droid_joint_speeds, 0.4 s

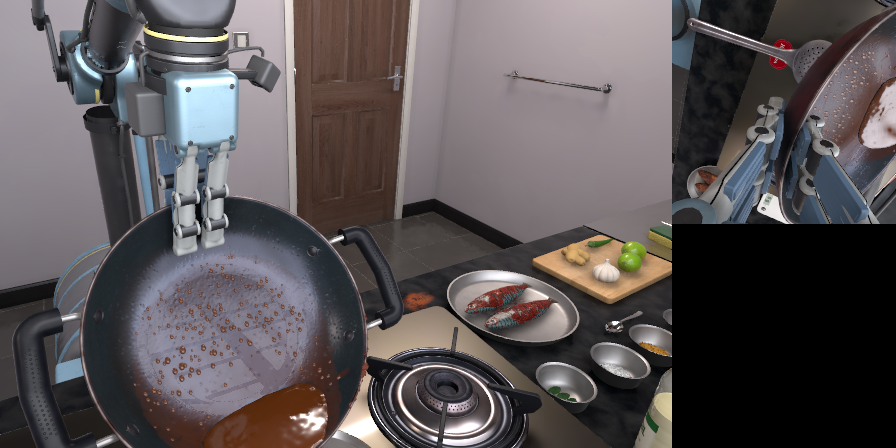R joints -4 9 70 -1 98 86, 817 34 385, -15 -3 -99, 98 14 -15, 8. Camera 1246 -51 582, -79 45 -42, 49 87 2

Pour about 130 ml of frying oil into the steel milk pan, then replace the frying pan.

[0.00, 0.08, -0.04, 0.00, 0.09, 0.00, 1.00]
